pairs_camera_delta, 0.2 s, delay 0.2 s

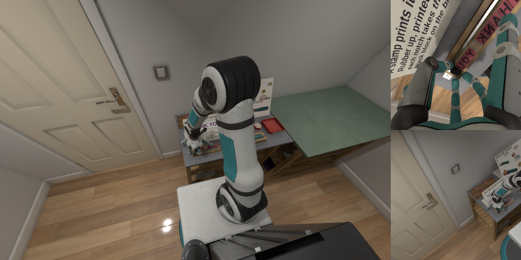R 6 128 873, 8 59 80, -11 80 -59, 32, tips 0 -22 146, 106 -34 136, 13 19 146, -16 21 147, -106 -34 135. Base. Camera 818, 0 -60 -80

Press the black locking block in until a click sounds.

position x=-8 y=-14 z=+4 rotation rx=-0.6 ry=-2.2 rz=+2.8 grip=-1 thumb thumb_x=+0 thumb_y=-1 thumb_z=+0 index index_x=+6 index_y=-2 index_z=-5 middle middle_x=+0 middle_y=+0 middle_z=+0 ring ring_x=+2 ring_y=-2 ring_z=+0 little little_x=-5 little_y=-2 little_z=-5
